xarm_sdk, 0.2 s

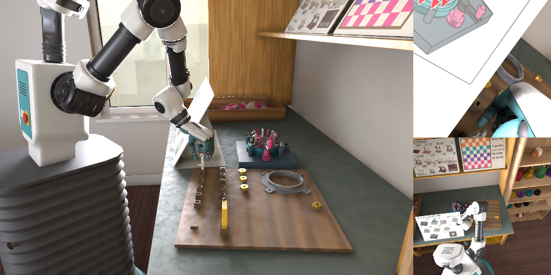R 356 -327 69, 0 0 -100, 68 -73 0, 12, tips 15 28 125, 15 65 125, 6 44 74, -10 40 66, -21 39 59. Base. Camera -241 -1035 477, 62 71 -34, 75 -66 -2
arm.set_servo_cartesian([355.7, -327.1, 68.6, 180.0, 0.0, 43.1])
arm.set_gripper_position(105)
arm.move_thumb(15.3, 27.8, 124.6)
arm.move_index(15.3, 65.3, 125.5)
arm.move_middle(6.4, 44.1, 74.3)
arm.move_ring(-9.9, 40.0, 65.7)
arm.move_little(-21.4, 39.4, 59.2)
base.move(0.0, 0.0, 0.0)

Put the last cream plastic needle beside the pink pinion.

arm.set_servo_cartesian([355.6, -327.4, 68.7, 179.9, 0.0, 43.1])
arm.set_gripper_position(61)
arm.move_thumb(15.3, 33.8, 124.6)
arm.move_index(15.3, 60.3, 125.5)
arm.move_middle(6.3, 44.0, 74.3)
arm.move_ring(-10.0, 40.1, 64.8)
arm.move_little(-21.2, 39.4, 59.3)
